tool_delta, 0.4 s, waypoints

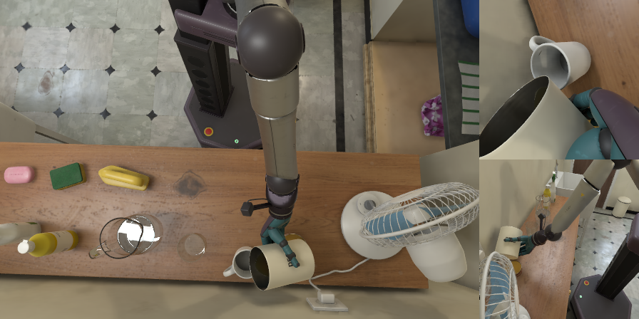R 105 824 -127, 34 10 -94, -42 91 -6, 96, tips 14 -15 122, 21 108 123, 4 101 126, -13 100 121, -28 99 105. Camera 976, -1 99 17, 100 1 0

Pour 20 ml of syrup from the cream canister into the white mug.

R503501499502499507493t502547505i500473506m501487500r500494501l500498501
